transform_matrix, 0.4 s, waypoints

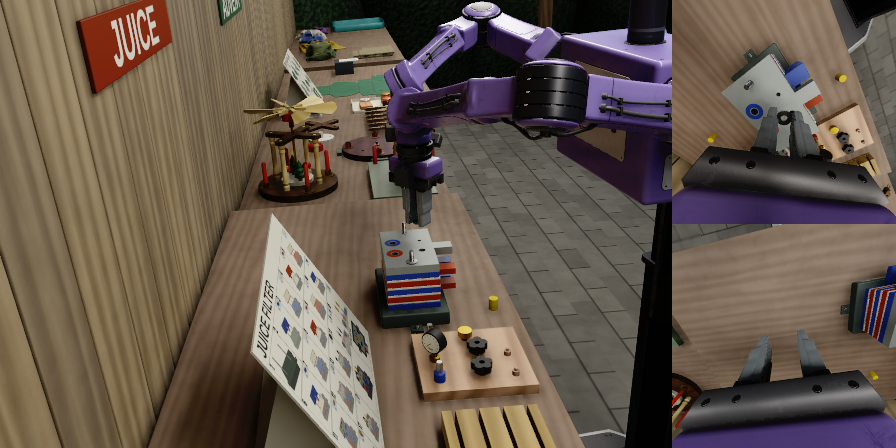R 425 -297 1032, 1 0 -100, 14 99 0, 38. L 468 -34 1031, -1 1 -100, -61 79 1, 21. Base. Camera 754 1128 1548, -10 -91 -40, -99 14 -8
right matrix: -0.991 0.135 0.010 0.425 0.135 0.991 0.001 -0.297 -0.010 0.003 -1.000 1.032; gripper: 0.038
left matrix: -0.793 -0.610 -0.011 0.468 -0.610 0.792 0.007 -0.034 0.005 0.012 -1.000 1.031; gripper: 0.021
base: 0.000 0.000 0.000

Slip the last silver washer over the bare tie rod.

right matrix: -0.992 0.128 0.003 0.426 0.128 0.992 0.000 -0.298 -0.003 0.000 -1.000 1.031
left matrix: -0.793 -0.609 -0.002 0.483 -0.609 0.793 0.005 -0.095 -0.001 0.005 -1.000 1.019; gripper: 0.000
base: 0.000 0.000 0.001
